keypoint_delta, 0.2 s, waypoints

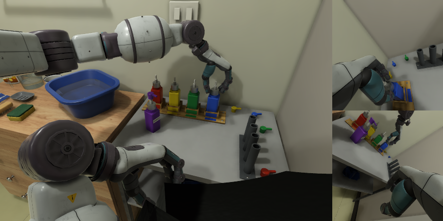R -19 395 248, 35 92 -17, 68 -12 72, 50, tips 22 23 154, 30 93 155, 6 93 154. L 199 368 693, 0 100 -1, -99 0 -13, 39, tips 21 -28 153, 30 -87 155, 5 -87 155. Base. Camera 1306, -1 57 82, 100 2 0

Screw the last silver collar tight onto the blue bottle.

R500500500497500497503499503t500500500i500499500m500500500 L499499500t501501500i500500500m500500500 B500500500
